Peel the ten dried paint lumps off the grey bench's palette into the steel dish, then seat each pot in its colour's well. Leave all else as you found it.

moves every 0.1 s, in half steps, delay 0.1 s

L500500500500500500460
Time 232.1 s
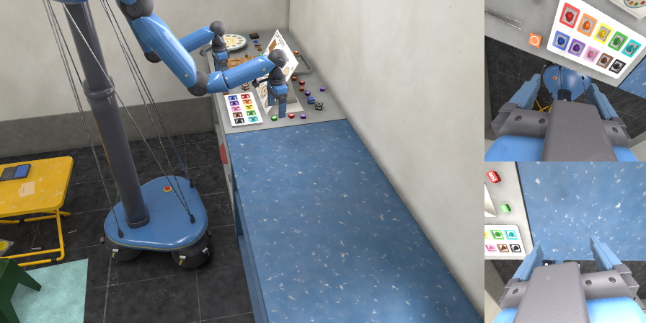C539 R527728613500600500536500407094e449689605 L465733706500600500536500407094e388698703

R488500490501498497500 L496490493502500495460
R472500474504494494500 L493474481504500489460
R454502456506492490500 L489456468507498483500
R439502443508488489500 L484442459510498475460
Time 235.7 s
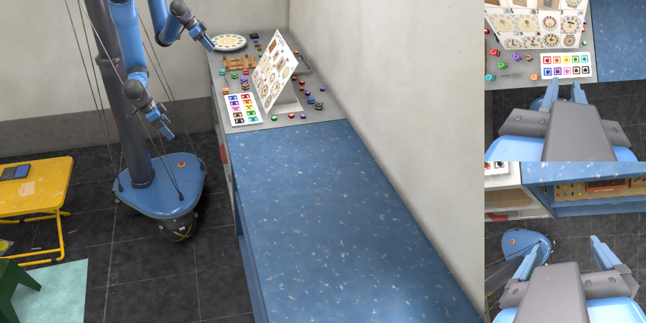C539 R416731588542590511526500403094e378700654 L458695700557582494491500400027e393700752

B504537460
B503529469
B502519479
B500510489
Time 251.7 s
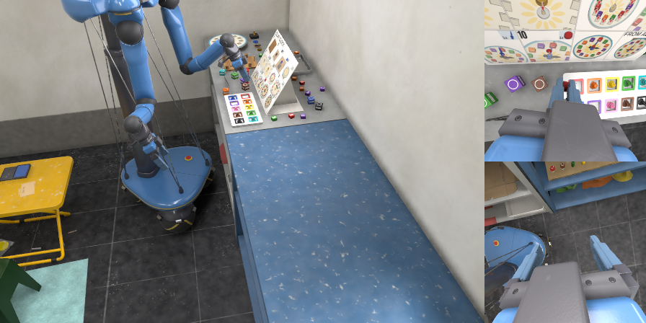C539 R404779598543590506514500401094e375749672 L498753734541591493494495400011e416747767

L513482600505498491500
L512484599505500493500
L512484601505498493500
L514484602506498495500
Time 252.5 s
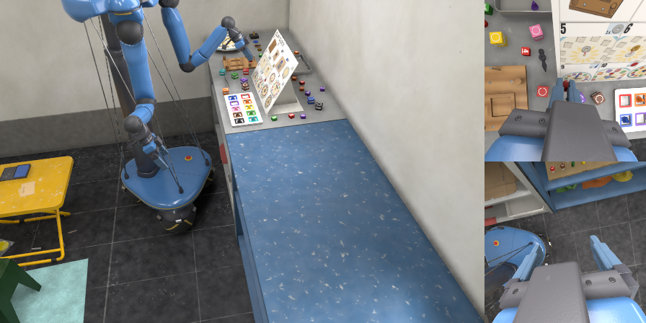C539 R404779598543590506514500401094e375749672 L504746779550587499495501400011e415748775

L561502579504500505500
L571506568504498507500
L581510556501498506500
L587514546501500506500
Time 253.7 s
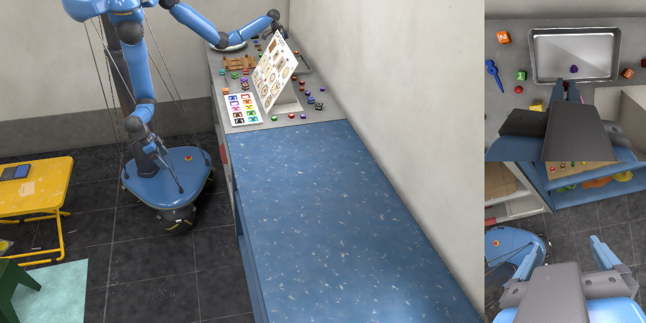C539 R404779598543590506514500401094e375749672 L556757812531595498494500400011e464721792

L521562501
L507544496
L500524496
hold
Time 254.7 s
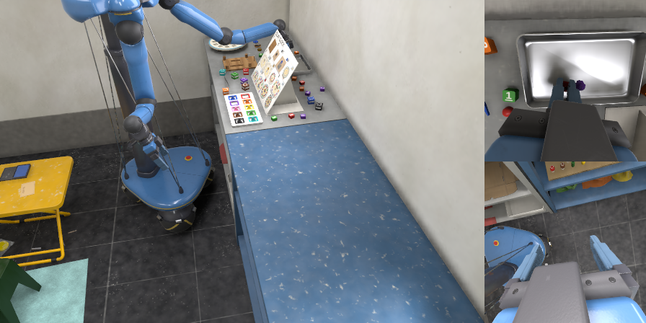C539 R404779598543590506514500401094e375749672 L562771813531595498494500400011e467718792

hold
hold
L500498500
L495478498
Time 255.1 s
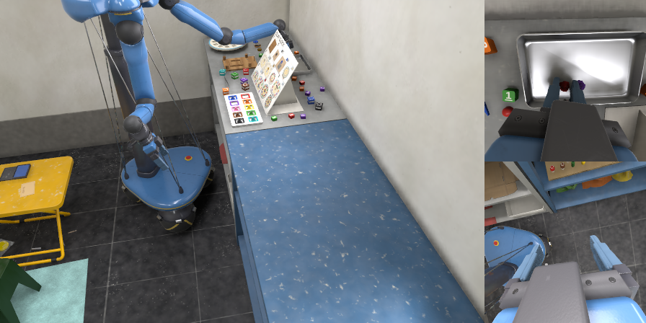C539 R404779598543590506514500401094e375749672 L562771813530595498494500400023e467718792

L488456497500500500504
L456456488
L421466479
L402474472
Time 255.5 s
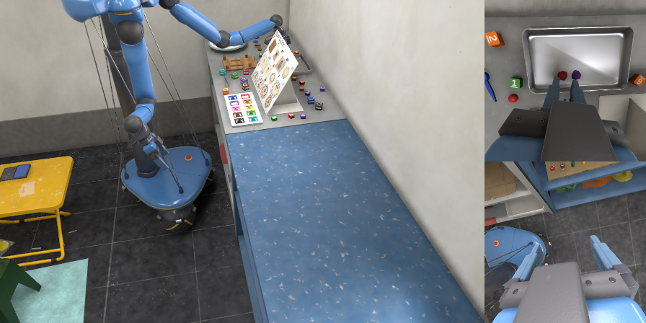C539 R404779598543590506514500401094e375749672 L555763811531595498494500400023e464722791

L397478472
L397482472499500498500
L397484472500500496500
L397484472501500493500
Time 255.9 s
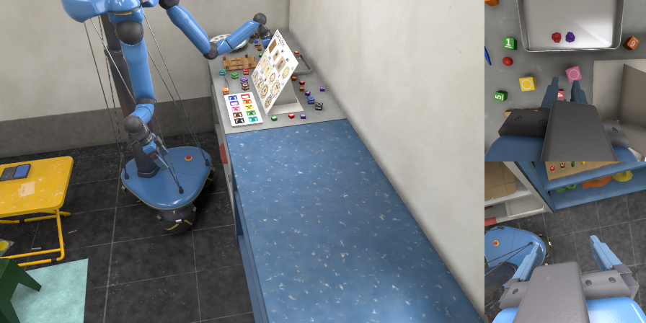C539 R404779598543590506514500401094e375749672 L533758805533595499494500400027e447736787

L400482469501500493500
L404484458502500495500
L407488447502500495500
L420492432498500496500
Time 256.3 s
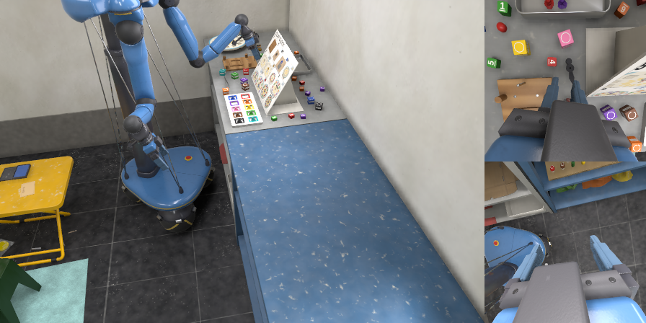C539 R404779598543590506514500401094e375749672 L511754797538593500495502400027e428745781

L433496417496500497500
L449504405
L466508399497500504500
L481512393
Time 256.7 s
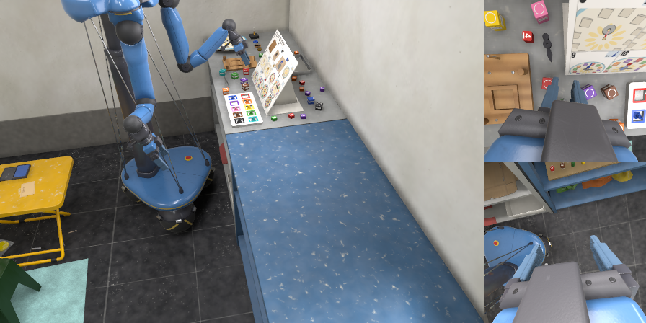C539 R404779598543590506514500401094e375749672 L497754778540592499495501400027e412748775

L492514393497500504500
L498516392495500504500
L503516392496500506500
L503516392499502507500
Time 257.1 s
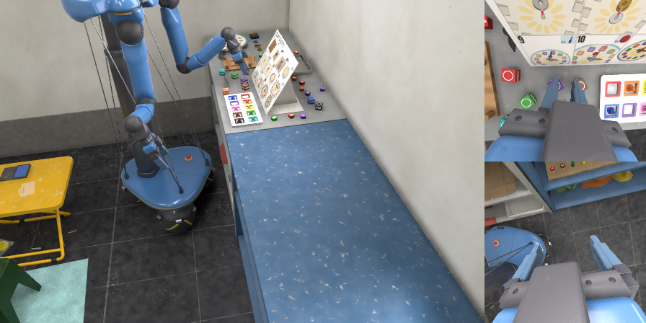C539 R404779598543590506514500401094e375749672 L496757754537593498495499400027e411748772

L502516390500502509500
L503516392501500506500
L503516392500500504500
L503514392
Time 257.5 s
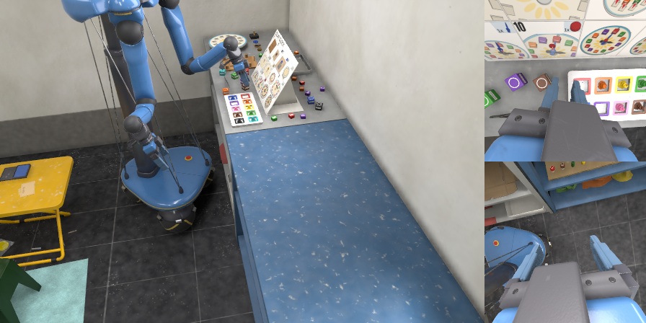C539 R404779598543590506514500401094e375749672 L497760730532595499495500400027e418747765

L505514395
L503518414
L501522439
L502514468
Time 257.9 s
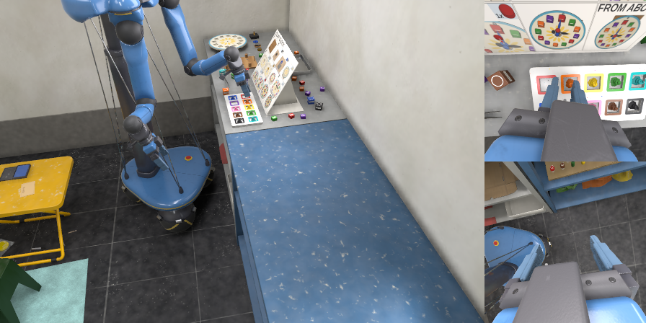C539 R404779598543590506514500401094e375749672 L497764709531595499495500400027e424744756

hold
L500500500
hold
hold
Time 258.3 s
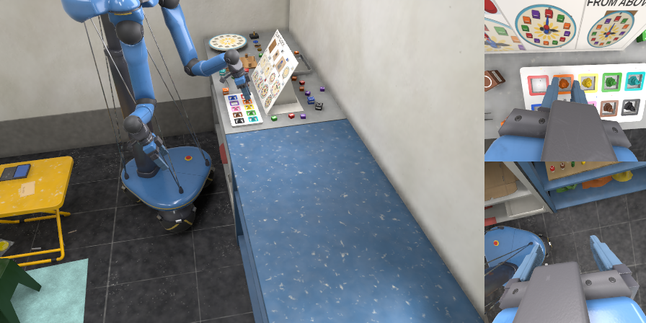C539 R404779598543590506514500401094e375749672 L497766707531595498495500400027e424744754

L500512500501500502500
L500524500
L501522502
L499514503500500500473
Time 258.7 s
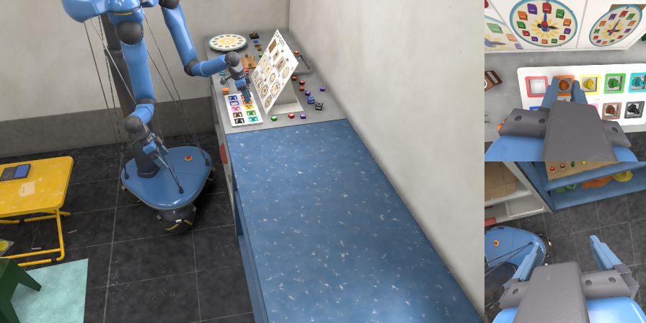C539 R404779598543590506514500401094e375749672 L498769707530595499495500400027e424744755

L498508501
hold
hold
L500500500
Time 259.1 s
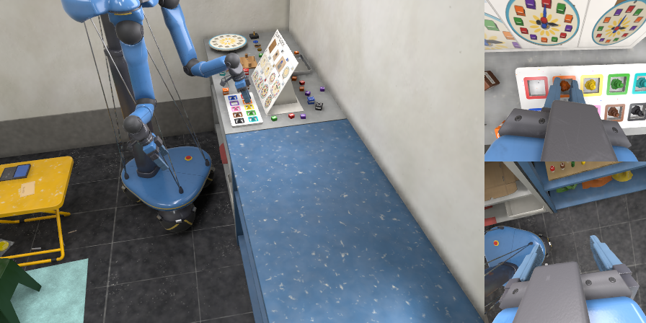C539 R404779598543590506514500401094e375749672 L497771707530595498495500400014e423744756

hold
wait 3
L500484500
L501466506
L501454530
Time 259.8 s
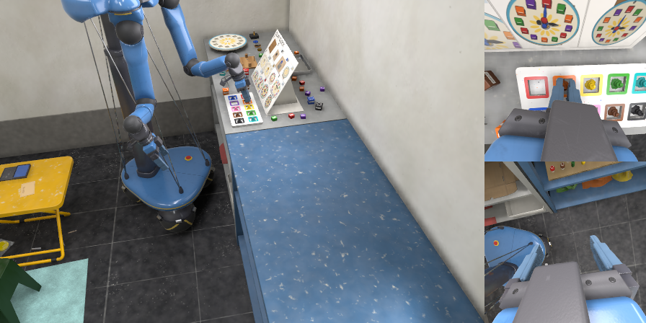C539 R404779598543590506514500401094e375749672 L497769707530595498495500400011e423744755

L503454561
L504466585
L505480598499500498500
L507486601500500496500
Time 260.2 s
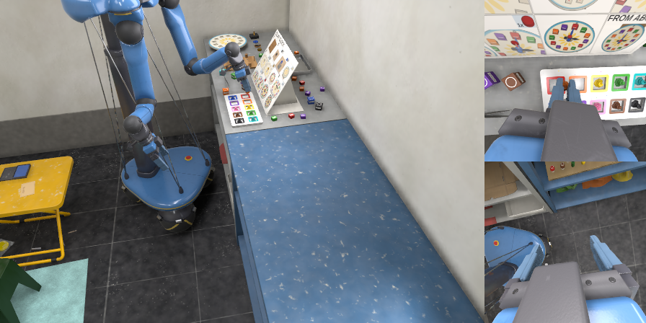C539 R404779598543590506514500401094e375749672 L498760719530595498495500400011e423745759

L506488599499500494500
L506486599499500494500
L507486601501500493500
L507486601501500493500
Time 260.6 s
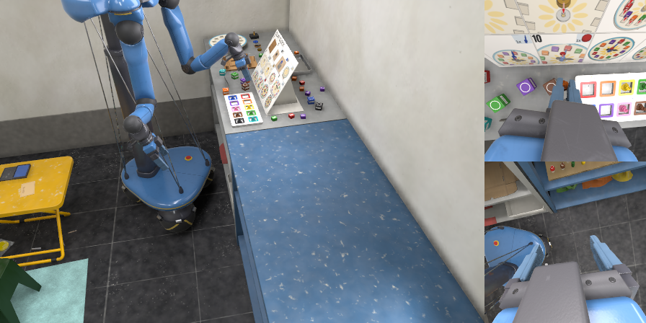C539 R404779598543590506514500401094e375749672 L499757741534594496494498400011e418747767

L507486601501500493500
L507486601504498494500
L507486601505498496500
L510488602
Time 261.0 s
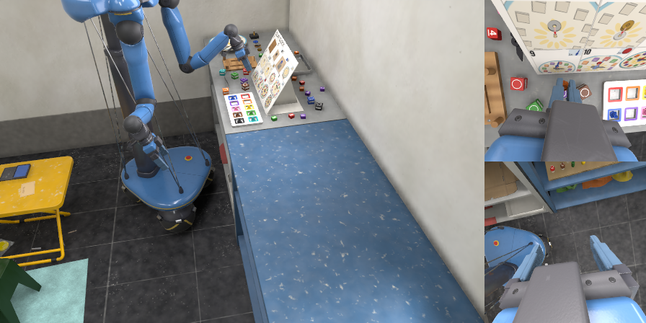C539 R404779598543590506514500401094e375749672 L501754764539592497494499400011e414748772

L513490600504500498500
L523492598
L537496593504498500500
L550500589504498503500
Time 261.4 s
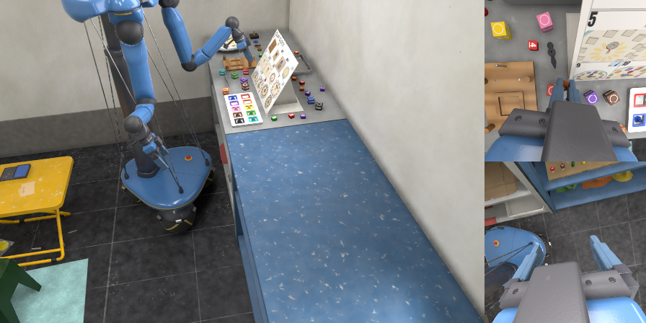C539 R404779598543590506514500401094e375749672 L504752787540591499494501400011e418747777

L561504579502500504500
L573508567502500504500
L583512555501500506500
L588516544499500507500
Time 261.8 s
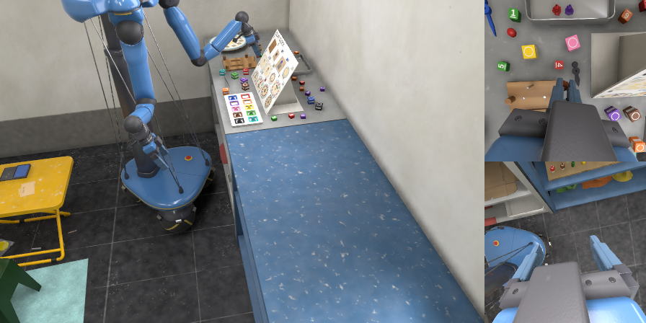C539 R404779598543590506514500401094e375749672 L517753805538593500495502400011e432743784

L592518533497500508500
L595520530499500507500
L595518527500500504500
L595518527499498503500
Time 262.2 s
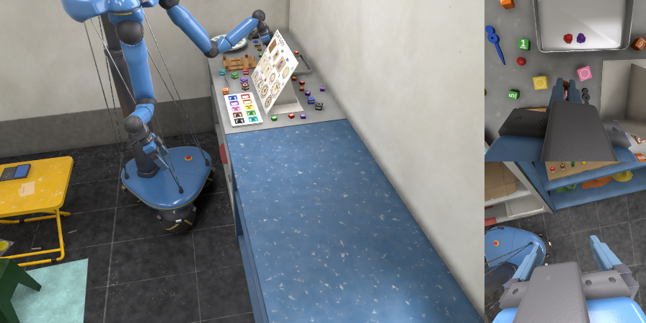C539 R404779598543590506514500401094e375749672 L537757814532595498494500400011e449733791

L593522526
L579536521
L562548514
L534548506
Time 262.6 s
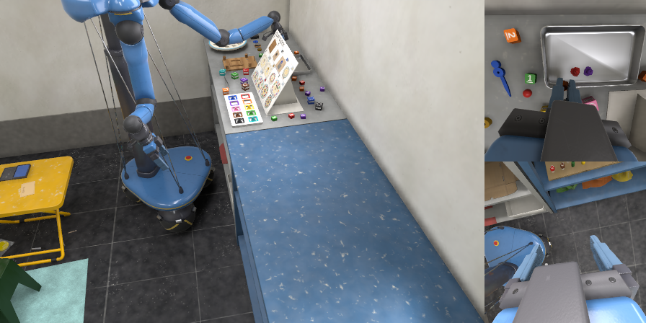C539 R404779598543590506514500401094e375749672 L556763820530595498495499400011e464720796

L511538499
L500520496
L500504496
L501500497
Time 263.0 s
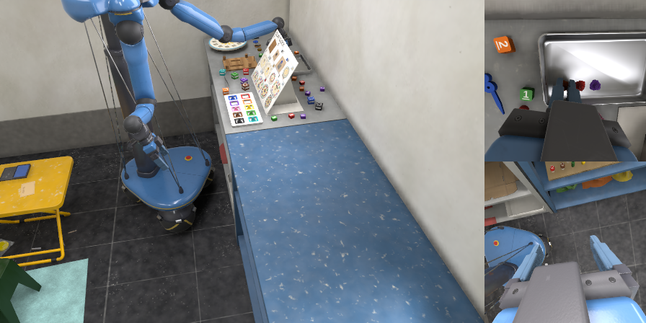C539 R404779598543590506514500401094e375749672 L561771821531595498495500400011e467717796

hold
L500500500500502500512
hold
hold
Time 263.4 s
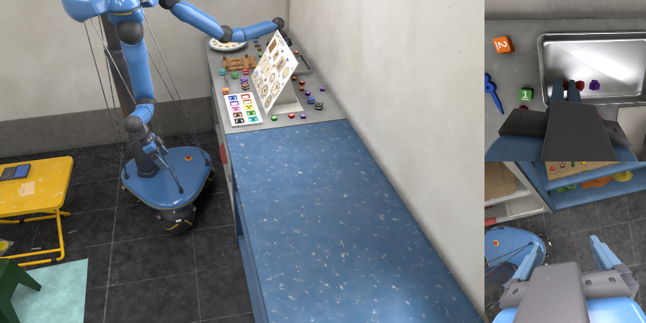C539 R404779598543590506514500401094e375749672 L561771821531595498495500400011e467716796

hold
hold
hold
L499496498
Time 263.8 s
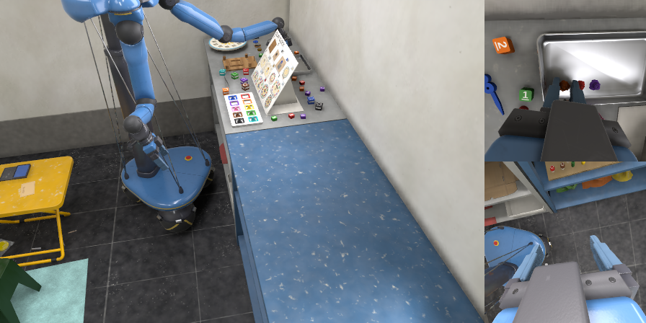C539 R404779598543590506514500401094e375749672 L561771821531595498494500400023e467716796

L496476497500498500500
L487458495500498500504
L455460486501498497500
L422472476501496497500
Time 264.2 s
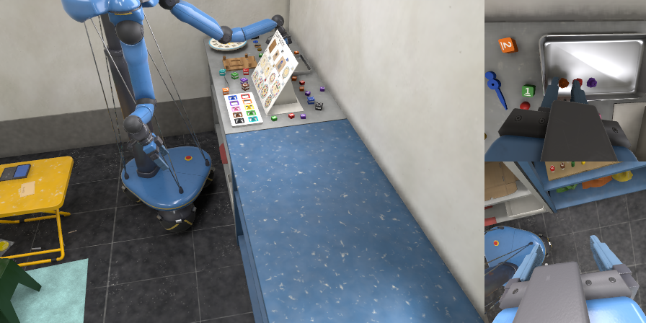C539 R404779598543590506514500401094e375749672 L560766821531595498495500400027e466718796

L405482470499496498500
L403488470499496498500
L401490470499496498500
L402490468499496498500
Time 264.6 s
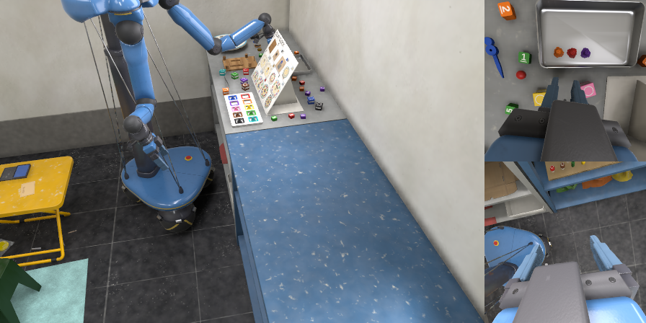C539 R404779598543590506514500401094e375749672 L540761815533594500498500400027e450733790

L402492463499496498500
L406494457499496498500
L410494448500496500500
L417496438500496500500
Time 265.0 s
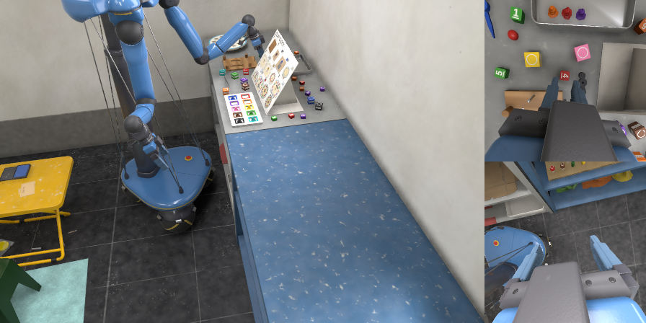C539 R404779598543590506514500401094e375749672 L519759806536593501501500400027e432743784

L426498430501496497500
L433500422501496497500
L442502413499496498500
L451504408499496498500
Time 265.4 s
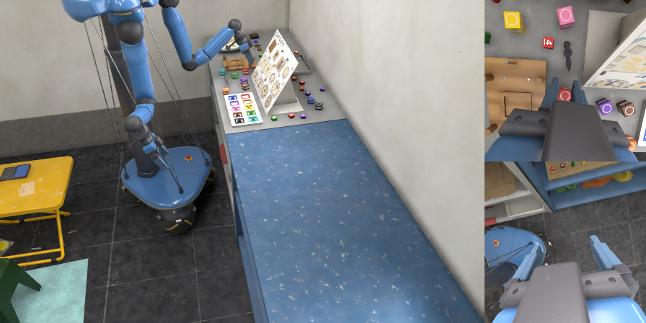C539 R404779598543590506514500401094e375749672 L502758791537593503505501400027e415748776

L461506406499496498500
L468508402499496498500
L471508400498496496500
L473508400
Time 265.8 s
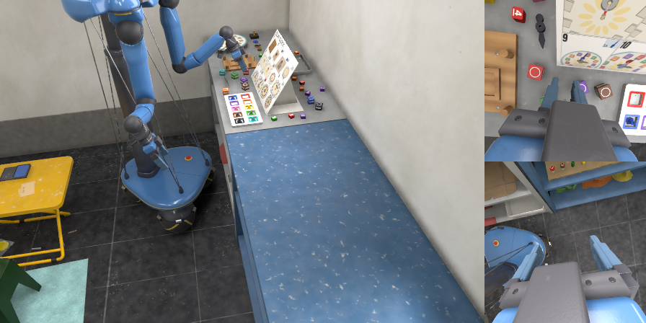C539 R404779598543590506514500401094e375749672 L493759770539592504508501400027e404749774

L472508398499498498500
L473508400499496498500
L473508400498496496500
L473508400498496496500
